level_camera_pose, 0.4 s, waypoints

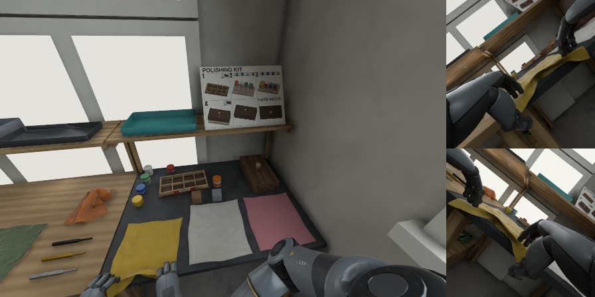R -199 717 252, -19 85 49, -28 -53 80, 56, tips 17 11 124, 27 83 125, 6 83 124, -16 83 121. L -379 719 220, 2 85 52, 1 52 -85, 55, tips 17 -11 123, 27 -83 125, 6 -82 124, -16 -83 121. Base. Head -25 32. Camera 721, 0 53 85, 100 0 0
R450679313481585549472447580056t500500500i500500500m500500500r500500500 L405680305502585552501552415055t500500500i500500500m500500500r500500500 B500500500 E500500

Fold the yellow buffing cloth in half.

R450682312476573564476432569056t500501500i500499500 L406682304500573568500568427055i500501500
